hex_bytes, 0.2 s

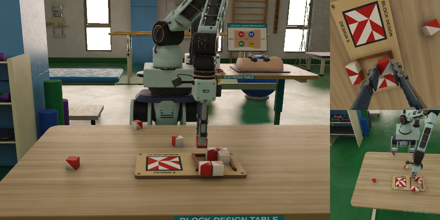R 116 359 1038, -1 100 -1, -4 1 100, 31. Base. Camera 446, 0 26 97, 100 -1 0

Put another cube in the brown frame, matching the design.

8108088267FC81C81FDAF800800800
